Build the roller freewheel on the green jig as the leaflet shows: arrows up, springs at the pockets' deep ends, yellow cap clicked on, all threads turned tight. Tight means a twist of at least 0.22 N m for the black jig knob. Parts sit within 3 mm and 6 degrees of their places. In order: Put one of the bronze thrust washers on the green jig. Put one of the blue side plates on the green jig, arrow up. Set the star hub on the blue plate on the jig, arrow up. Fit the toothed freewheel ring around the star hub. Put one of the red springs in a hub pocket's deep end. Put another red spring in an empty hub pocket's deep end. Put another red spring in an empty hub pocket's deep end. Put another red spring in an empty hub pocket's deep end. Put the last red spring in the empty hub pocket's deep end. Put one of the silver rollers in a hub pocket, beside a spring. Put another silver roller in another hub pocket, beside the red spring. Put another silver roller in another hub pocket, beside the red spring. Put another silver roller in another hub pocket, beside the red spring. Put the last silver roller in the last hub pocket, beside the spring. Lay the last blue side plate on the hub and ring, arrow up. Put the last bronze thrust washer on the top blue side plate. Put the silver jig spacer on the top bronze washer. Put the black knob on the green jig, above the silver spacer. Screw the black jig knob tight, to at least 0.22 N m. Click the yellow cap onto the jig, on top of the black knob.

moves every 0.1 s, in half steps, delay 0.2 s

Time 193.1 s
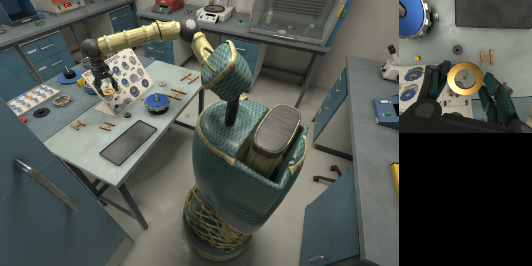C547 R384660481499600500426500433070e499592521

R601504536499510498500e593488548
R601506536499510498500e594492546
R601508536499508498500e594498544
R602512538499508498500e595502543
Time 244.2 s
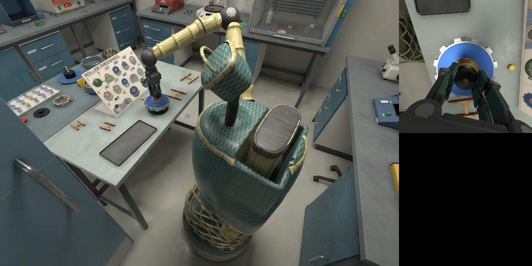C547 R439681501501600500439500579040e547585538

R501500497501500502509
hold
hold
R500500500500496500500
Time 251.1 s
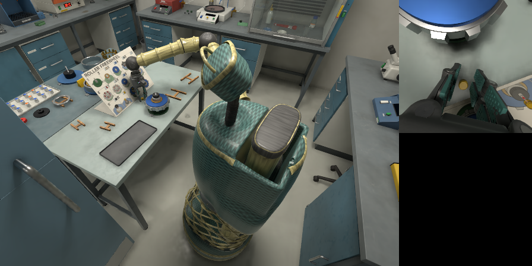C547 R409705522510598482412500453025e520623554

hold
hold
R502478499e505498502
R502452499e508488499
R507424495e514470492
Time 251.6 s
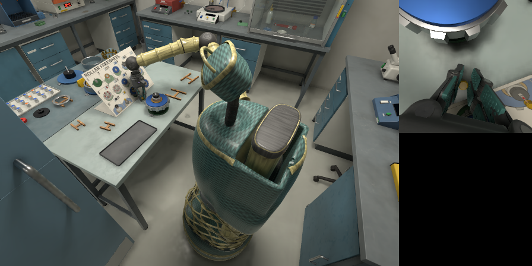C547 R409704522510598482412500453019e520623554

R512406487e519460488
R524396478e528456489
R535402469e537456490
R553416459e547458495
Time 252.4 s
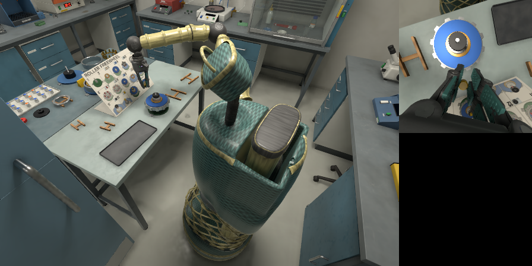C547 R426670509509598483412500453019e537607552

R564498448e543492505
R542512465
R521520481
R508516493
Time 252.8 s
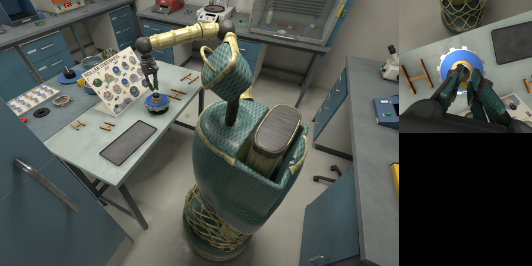C547 R439668499509598482412500453019e545605552

hold
hold
R499500498
R497502499
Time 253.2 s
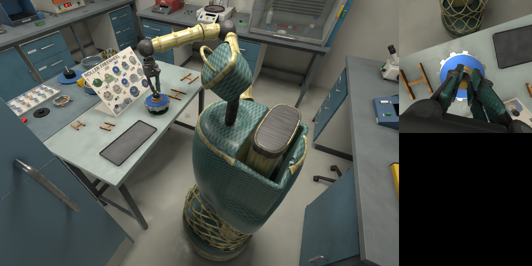C547 R441671498510598482412500453019e547605553

R498510501
R498516501
R498518501
R500516500
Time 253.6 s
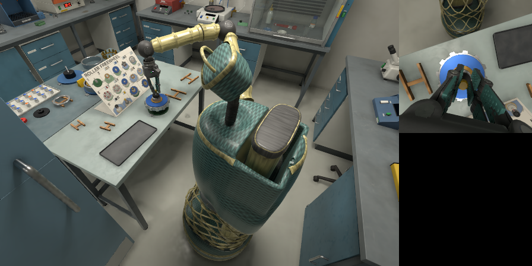C547 R440672498510598482412500453019e547606553

R500514500
R500514500
R500516500e498512505
R500520500
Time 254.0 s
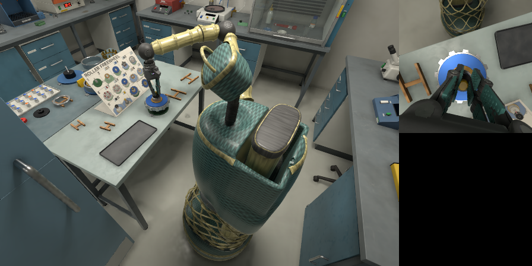C547 R440675498510598482412500453019e546606553

R500526500
R500528500
hold
hold
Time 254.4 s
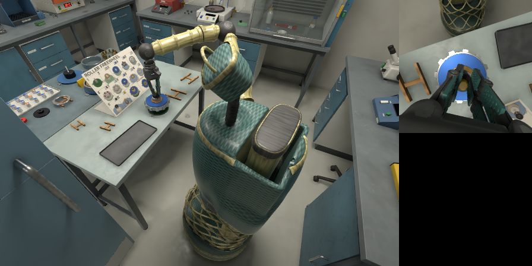C547 R440675498509598483412500453019e546607553

R500520500
R500512500
R500504500
R500498500
hold
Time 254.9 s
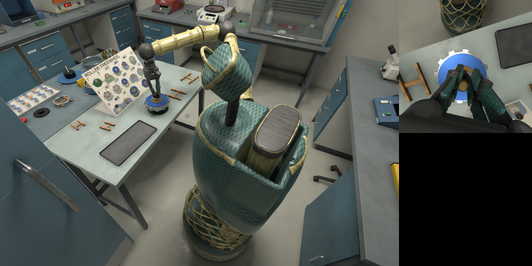C547 R440675498509598482412500453019e546607553

R500496500
hold
hold
R500496500500500500510
R500498500500500500508
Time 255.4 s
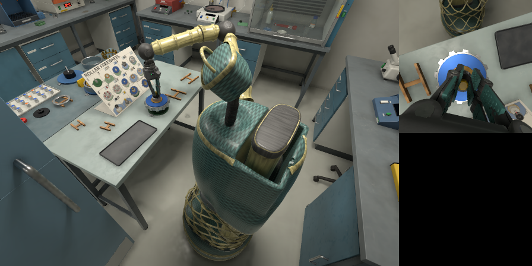C547 R440675498510598482412500453019e546607553

R500498500
hold
R499490498
R499472498e504496499
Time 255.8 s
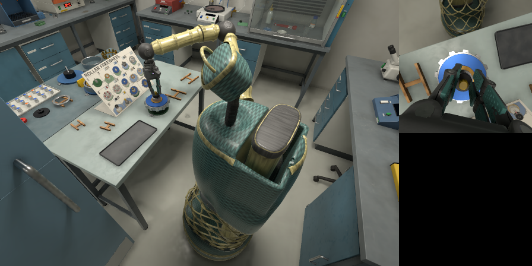C547 R440675498510598482412500453027e546607553

R505448496e509488495
R512426491e517476489
R523416481500500500540e525470486
R540420470500500500540e533470485
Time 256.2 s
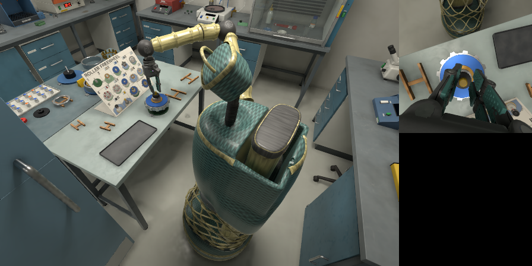C547 R441669498510598482412500453027e547605552

R549432465500500500540e538474488
R547444465500500500540e534480489
R539458473499500498540e527486492
R526472479e518490496
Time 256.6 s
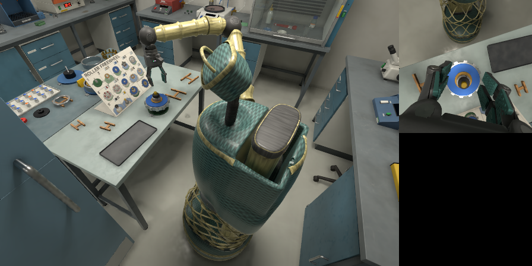C547 R448652492509598482412500453072e554599549

R515484488
hold
hold
hold
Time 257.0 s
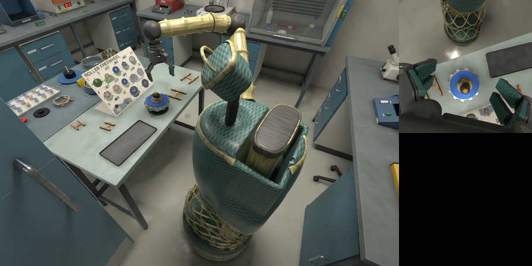C547 R454645488510598482412500453112e559596548

hold
hold
hold
hold
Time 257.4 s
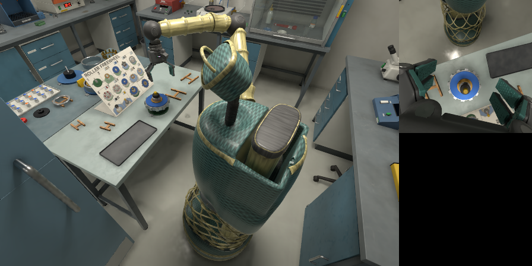C547 R455645488510598481412500453112e559596548

hold
hold
hold
hold
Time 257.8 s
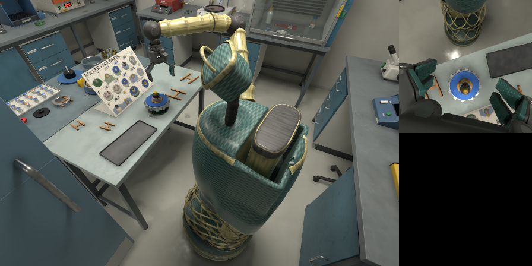C547 R454645488510598481412500453112e559596548

hold
hold
hold
hold
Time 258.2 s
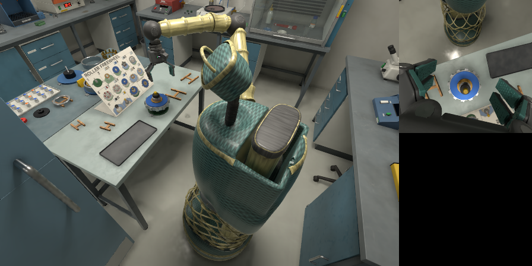C547 R454645488510598481412500453112e559596548

done
